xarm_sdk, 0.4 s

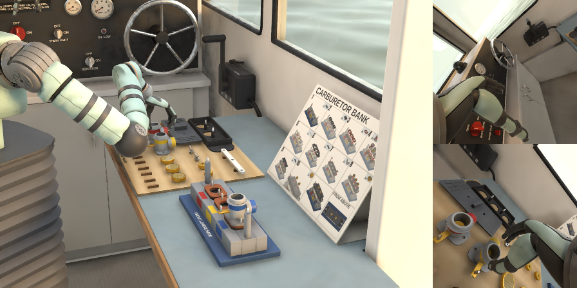R 460 -248 96, 0 0 -100, 85 -52 0, 50, tips 13 8 105, 18 70 105, 4 71 105. L 440 370 383, 0 0 -100, -100 0 0, 81, tips 13 10 103, 18 -89 104, 3 -89 105. Base. Camera -817 -1516 786, 72 58 -39, 63 -78 0
right.set_servo_cartesian([459.9, -247.9, 96.1, -180.0, 0.3, 58.6])
right.set_gripper_position(523)
right.move_thumb(12.8, 8.2, 104.6)
right.move_index(17.8, 70.2, 105.3)
right.move_middle(3.9, 70.6, 105.3)
left.set_servo_cartesian([440.2, 370.1, 382.6, -179.9, 0.1, -90.0])
left.set_gripper_position(850)
left.move_thumb(12.7, 10.3, 103.3)
left.move_index(17.8, -89.0, 104.3)
left.move_middle(3.5, -89.5, 105.3)
base.move(0.0, 0.0, 0.0)

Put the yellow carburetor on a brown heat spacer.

right.set_servo_cartesian([459.4, -250.0, 95.7, -180.0, 0.2, 58.5])
right.set_gripper_position(527)
right.move_thumb(12.9, 8.4, 104.6)
right.move_index(17.7, 69.7, 105.3)
right.move_middle(3.9, 70.8, 105.3)
left.set_servo_cartesian([440.4, 370.1, 382.6, -179.9, 0.1, -90.0])
base.move(0.0, 0.1, 0.0)
